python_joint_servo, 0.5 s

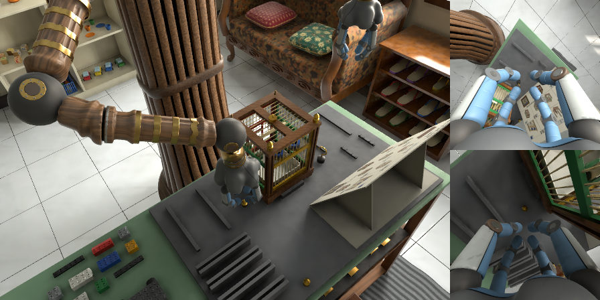R joints 53 69 -117 105 66 -67 46, 565 -188 129, -3 12 -99, 97 26 0, 24, tips 0 -22 179, 22 0 179, 0 22 178, -22 0 178. L joints 84 72 -99 135 70 -96 -44, 459 362 341, 0 0 -100, 9 100 0, 36, tips 0 28 179, 28 0 179, 0 -28 179, -28 1 178. Torso joints 541. Base. Camera 1054 -528 973, -58 35 -73, 58 81 -7
right.servo_j([0.923, 1.202, -2.041, 1.836, 1.153, -1.162, 0.796])
right.gripper.move(0.024)
right.move_thumb(0.000, -0.022, 0.179)
right.move_index(0.022, 0.000, 0.179)
right.move_middle(0.000, 0.022, 0.178)
right.move_ring(-0.022, 0.000, 0.178)
left.servo_j([1.467, 1.258, -1.734, 2.353, 1.228, -1.674, -0.764])
left.gripper.move(0.036)
left.move_thumb(0.000, 0.028, 0.179)
left.move_index(0.028, 0.000, 0.179)
left.move_middle(0.000, -0.028, 0.179)
left.move_ring(-0.028, 0.001, 0.178)
torso.move(0.541)
base.move(0.000, 0.000, 0.000)

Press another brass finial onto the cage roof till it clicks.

right.servo_j([0.895, 1.124, -2.107, 1.773, 1.071, -1.106, 0.814])
right.move_index(0.022, 0.000, 0.178)
left.move_index(0.028, -0.001, 0.178)
left.move_middle(0.001, -0.028, 0.178)
left.move_ring(-0.028, 0.000, 0.179)
